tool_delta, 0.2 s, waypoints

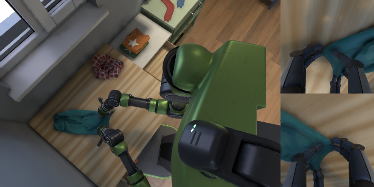R -188 1140 196, -7 100 -4, 83 8 56, 25, tips 0 -21 145, 12 21 146, -12 21 146. L -182 1140 76, -7 100 4, -88 -8 46, 25, tips 0 21 145, 12 -22 146, -12 -21 146. Base. Camera 1918, 3 96 28, 100 -3 0

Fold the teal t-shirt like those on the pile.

R500500503500500500476t500515495i500488497m500489497 L500502503500500500475t500484494i500512496m500512496 B499500500
